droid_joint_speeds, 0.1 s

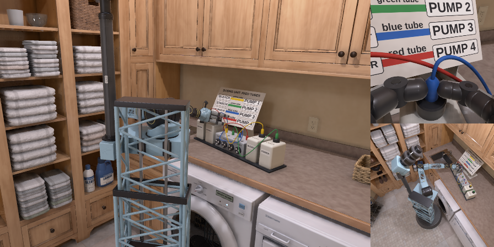R joints -49 99 -81 102 -110 -6 -58, 859 -234 1162, 52 -83 -21, -85 -53 0, 9, tips 0 -17 157, 30 94 176, 0 15 160, -30 94 177. Torso joints 724. Base. Camera -1172 -322 1669, 95 16 -27, 18 -98 2

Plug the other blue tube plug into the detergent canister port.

[0.00, 0.01, 0.00, 0.00, 0.01, 0.00, 0.01, 1.00, 0.000, 0.000, 0.000, 0.000, 0.000, 0.000, 0.000, 0.000, 0.000, 0.000, 0.000, 0.000, -0.001, 0.000, 0.000, 0.00]
